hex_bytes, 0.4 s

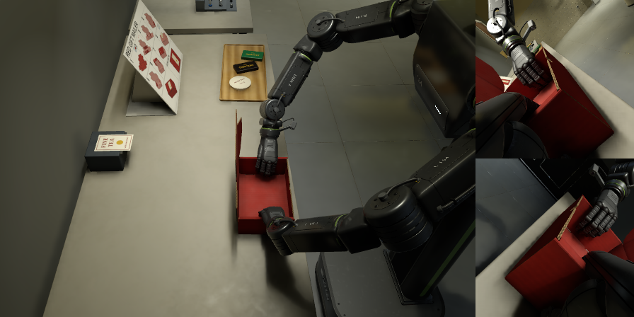R 109 977 888, -9 99 -6, -2 -6 -100, 3, tips 12 32 103, 17 47 104, 4 48 104, -10 49 102, -23 50 91. L 110 965 662, -10 97 20, 5 21 -98, 20, tips 13 -26 103, 18 -58 104, 3 -59 104, -10 -60 102, -23 -60 92. Base. Camera 991, 1 72 70, 100 -1 0

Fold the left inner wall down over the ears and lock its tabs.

800800800800800800FFF80D7F380D8008008008008008007FB7F47F78037F47FD80783B7E280B80482EFFF8057CD7E37F884F7EA8088457F77FD81B7FE80A836801800800800
